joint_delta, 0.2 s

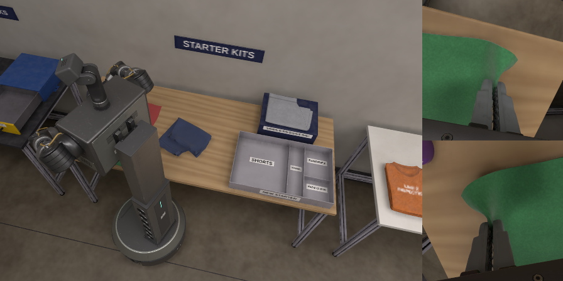R joints 59 27 -103 82 -41 -32 24, 522 -177 47, 28 11 -95, -90 -33 -30, 4. L joints 55 -7 -101 62 -66 -46 87, 468 -15 48, 29 10 -95, 89 33 31, 4. Torso joints 940. Base. Camera -756 519 1681, 27 -52 -81, -85 -52 5

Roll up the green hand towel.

R473561472596660409424496 L482474479526449389587496 B500500500
